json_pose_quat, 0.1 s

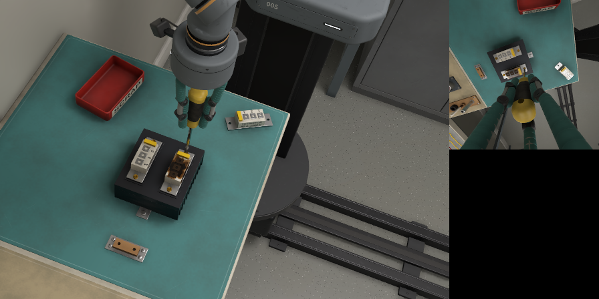R 486 -73 1039, -1 -1 -100, -91 -41 1, 28. Base. Camera 1113 77 1915, -55 -7 -83, -33 93 14
{"arm": {"position": [0.486, -0.073, 1.039], "rotation": [0.006, 0.840, -0.543, -0.001], "gripper": 0.028}, "base": [0.000, 0.000, 0.000]}

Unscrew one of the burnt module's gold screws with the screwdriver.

{"arm": {"position": [0.486, -0.074, 1.041], "rotation": [0.005, 0.727, -0.687, -0.002], "gripper": 0.020}}
